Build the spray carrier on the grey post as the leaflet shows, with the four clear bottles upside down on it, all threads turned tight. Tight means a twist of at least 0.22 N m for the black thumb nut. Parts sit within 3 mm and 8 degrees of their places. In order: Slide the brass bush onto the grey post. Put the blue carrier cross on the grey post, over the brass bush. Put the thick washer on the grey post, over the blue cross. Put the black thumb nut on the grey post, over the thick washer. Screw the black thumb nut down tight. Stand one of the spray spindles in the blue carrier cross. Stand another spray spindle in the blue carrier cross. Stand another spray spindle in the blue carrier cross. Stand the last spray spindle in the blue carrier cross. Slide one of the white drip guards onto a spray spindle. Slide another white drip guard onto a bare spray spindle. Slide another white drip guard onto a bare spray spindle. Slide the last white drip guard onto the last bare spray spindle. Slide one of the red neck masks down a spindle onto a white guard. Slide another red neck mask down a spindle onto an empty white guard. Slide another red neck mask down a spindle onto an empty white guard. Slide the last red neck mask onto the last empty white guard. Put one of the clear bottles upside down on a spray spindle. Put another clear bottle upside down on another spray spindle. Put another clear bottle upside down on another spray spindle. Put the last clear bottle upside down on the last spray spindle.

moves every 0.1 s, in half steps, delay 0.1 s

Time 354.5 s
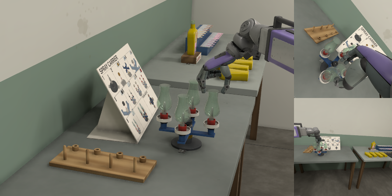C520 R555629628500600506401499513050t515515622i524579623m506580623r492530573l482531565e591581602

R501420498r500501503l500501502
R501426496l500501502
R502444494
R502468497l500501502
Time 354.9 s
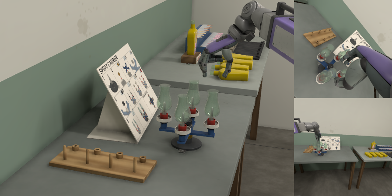C520 R555615628500600506401499513050t515515622i524580623m506580623r492531577l482531569e591570602

R501490498
hold
hold
R489506522499504502500
R479514546497508500500
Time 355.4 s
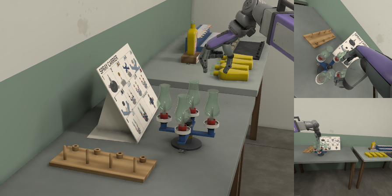C520 R555612628500600506401499513050t515515622i524580623m506580623r492531578l482532570e591567602

R468524571497512500500
R461528583496516499500
R458530588494516501500
R458530588496516502500
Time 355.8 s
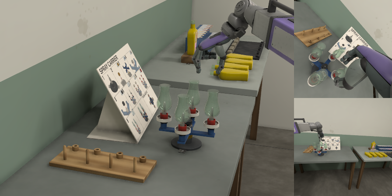C520 R549617641500600502402500522050t515515622i524580623m506580623r492531578l482532570e584570616

R464526576497514500500
R472520559499512502500
R482510534
R493504512
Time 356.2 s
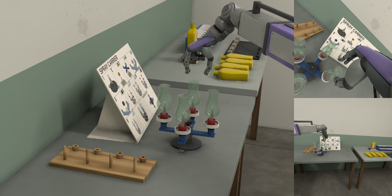C520 R543622654500600500404500529050t515515622i524580623m506580623r492531578l482532570e579573626

hold
hold
hold
R497524500
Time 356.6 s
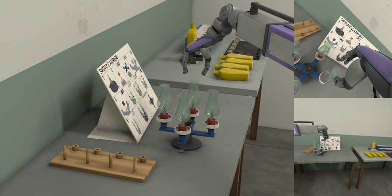C520 R542622655500600500405500530050t515515622i524580623m506580623r492531578l482532570e578574627

R496548499
R496560499
R498550499t500501500i500498500m501498500
R500534500t500504500i500495500m501495500
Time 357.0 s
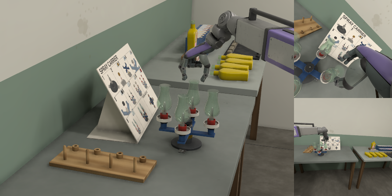C520 R541631656499600500405499530050t515515622i524580623m506580623r492531578l482532570e578582627

R501520498m500494500
Ri500495500m500494500
Rt500502500i500495500m500494500
Ri500495500m500494500
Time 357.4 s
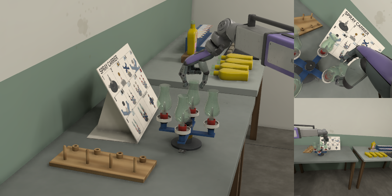C520 R541635656499600500405499530041t515518622i524575623m506574623r492531578l482532570e578585627

Rt500502500i500495500m500494500
Rt500504500i500495500m500494500
Rt500505500i500495500m500494500
Rt500501500i500495500m500499500
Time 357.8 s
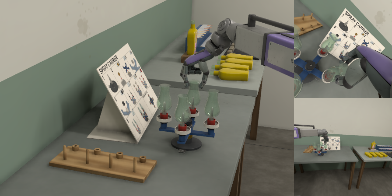C520 R541635656499600500405499530033t515520622i524569623m506567623r492531578l482532570e578585627

Ri500495500
Ri500495500
Rt500504499i500499500m500497499
Rt501511498i500497499m500494498r500500498l501500499
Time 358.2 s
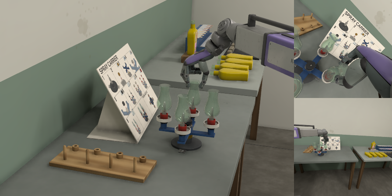C520 R541635656499600500405499530031t515519622i524564623m506567623r492531578l482532570e578584627

Rt501517496i499495499m500491497r500499496l501499497
Rt502520495i499492498m499490496l502499496
Rr500499496l502499496
R500494500i499491498m499489496r500499496l502500496
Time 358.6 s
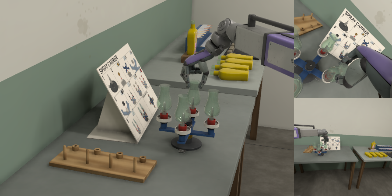C520 R541635656499600500405499530028t515522622i524564623m506566623r492530575l483531567e578585627

R501494498r500499496l501499496
R504494498r500499496l501499496
R505496496i498492498r500499496l501499496
R505496496r500499496
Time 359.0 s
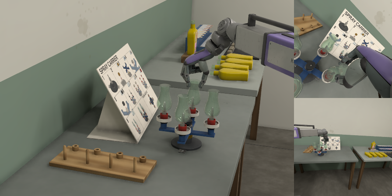C520 R541634656499600500405499530027t515522622i524563623m506565623r492529571l483530563e578584627

R504498498r500499496
Rm500490497r500499496l500501499
hold
R501498498
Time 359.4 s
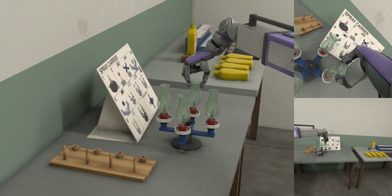C520 R542634655499600500405499530027t515522622i523563623m506565623r492528568l484530559e579584627

Rt501519495r499500497l500501499
hold
hold
hold
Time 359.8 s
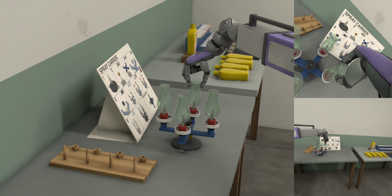C520 R542634655499600500405499530028t515522622i523563623m507565623r492528565l483531557e579584627

R502496497
Rr500501498l501500500
hold
hold
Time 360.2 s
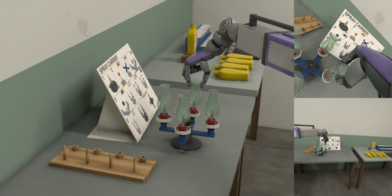C520 R542634655499600500405499530028t515522622i523563623m507565623r492528564l483531557e579584627

R503498500
R504498498
hold
hold
hold
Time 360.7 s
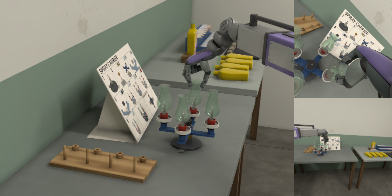C520 R543634655499600500405499530028t515522622i523563623m507565623r492529564l483531557e579584626

R498498499
R496498499
R494498501
hold
hold
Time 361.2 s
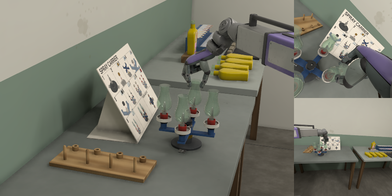C520 R542634655499600500405499530028t515522622i523563623m507565623r492529564l483531557e579584627

hold
R498498499
R497498500
hold
hold
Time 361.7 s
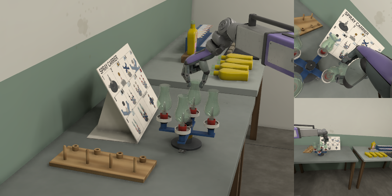C520 R541634656499600500405499530028t515522622i523563623m507565623r492529564l483531557e578584627

hold
R500492500
R500488500
hold
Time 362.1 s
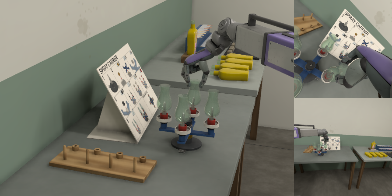C520 R541634656499600500405499530028t515522622i523563623m507565624r492529564l483531557e578584627

hold
R501496498
hold
hold
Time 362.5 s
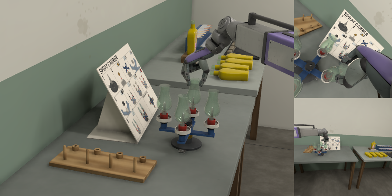C520 R541633656499600500405499530028t515522622i523563623m507565624r492529564l483531557e578583627

hold
hold
hold
hold
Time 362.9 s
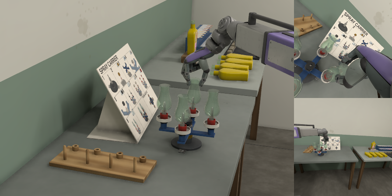C520 R541633656499600500405499530028t515522622i523563623m507565624r492529564l483531557e578583627

hold
hold
hold
Rt502519495i499493499m499489496
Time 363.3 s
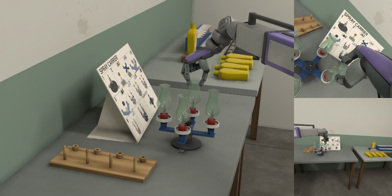C520 R541633656499600500405499530028t515522622i523563623m507565624r492529564l483531557e578583627

hold
hold
hold
hold
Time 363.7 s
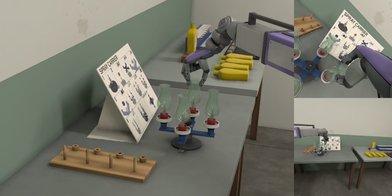C520 R541633656499600500405499530027t515521622i523563623m506565623r492529564l483531557e578583627

hold
hold
hold
hold
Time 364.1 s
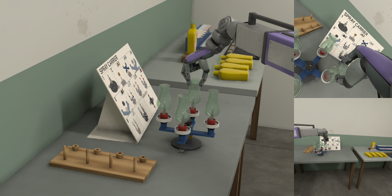C520 R541633656499600500405499530027t515521622i523563623m506565623r492529564l483531557e578583627

hold
hold
hold
hold
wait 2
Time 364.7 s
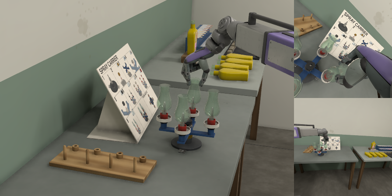C520 R541633656499600500405499530027t515521622i523563623m506565623r492529564l483531557e578583627

hold
hold
hold
hold
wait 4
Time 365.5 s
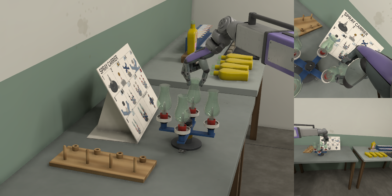C520 R541633656499600500405499530027t515521622i523563623m506565623r492529564l483531557e578583627

hold
hold
hold
hold
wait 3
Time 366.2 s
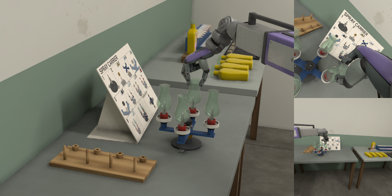C520 R541633656499600500405499530027t515521622i523563623m506565623r492529564l483531557e578583627

hold
hold
hold
hold
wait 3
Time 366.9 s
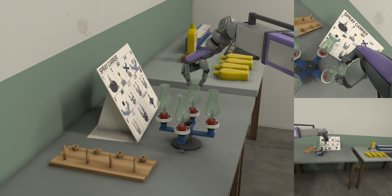C520 R541633656499600500405499530027t515521622i523563623m506565623r492529564l483531557e578583627

hold
Rt500519495m500489495
hold
hold
R496502499498500496500
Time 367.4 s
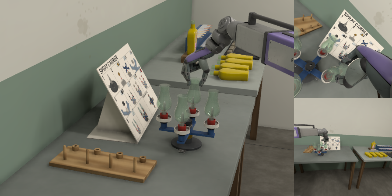C520 R541633656499600500405499530027t515521622i523563623m506565623r492529564l483531557e578583627

R493506500498500493500t501514497i500495499m500492497
R493508500498500493500t501505499i500499500m500497499r500500499
R498506499t500499500i500501500m500501500r500500501
R500504497r499500500
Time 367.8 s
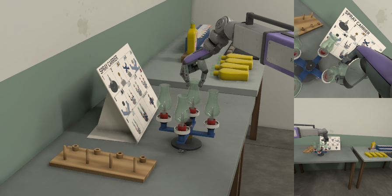C520 R540634656503600499405503530028t514521622i524562623m507565623r492529564l483531557e576583628

Ri500501500m500501500r500500499
Rt500499500i500501500m500501500r500500499
R501498498t500497500i500504500m500503500
Rt501494500i499509500m500509500r500500503l500500503
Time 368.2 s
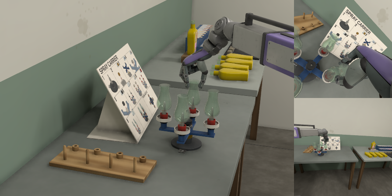C520 R540635656503600499405503530032t514519622i524564623m507567623r492528565l483531557e576584628

R501494498t501493500i500514500m500511500l500500505
R500486500i500513499m500511499r499502508l499501510
R500472500t500498499r499501506l500500506
R501456498t500501500i500503500
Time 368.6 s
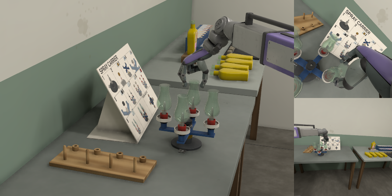C520 R540634656503600499405503530050t515513622i523577623m507577623r492529569l483531561e576583628

R504440491r500501503l500500505
R513430475t500502500r500501503
R524428453t500502500r500501503
R538438428r500501503l500501502
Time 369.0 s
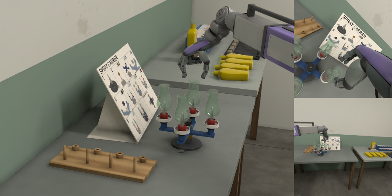C520 R541624654503600499405503530052t515513622i523580623m507581622r492530575l482531567e576574626

R547452413l500501502
R549468409
R543480418
R535488432
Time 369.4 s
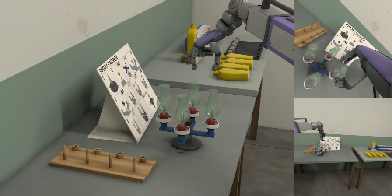C520 R551613638503600499405503530051t515515622i523580623m507581622r492531578l482532570e586566608

R527492450
R515496473
hold
hold
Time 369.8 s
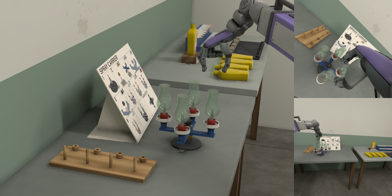C520 R555612629503600499405503530051t515515622i523580623m507581622r492531578l482532570e589566602

hold
hold
hold
R500500500
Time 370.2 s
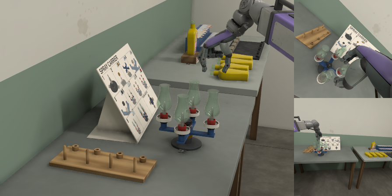C520 R555612629503600499405503530051t515515622i523580623m507581622r492531578l482532570e589566602

hold
hold
hold
hold
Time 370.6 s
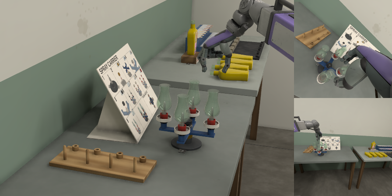C520 R555612630503600499405503530051t515515622i523580623m507581622r492531578l482532570e589566602

hold
hold
hold
hold
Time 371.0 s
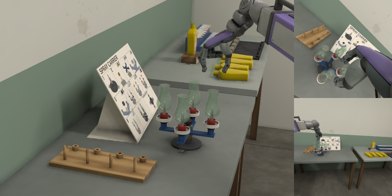C520 R555612630503600499405503530051t515515622i523580623m507581622r492531578l482532570e589566602

done
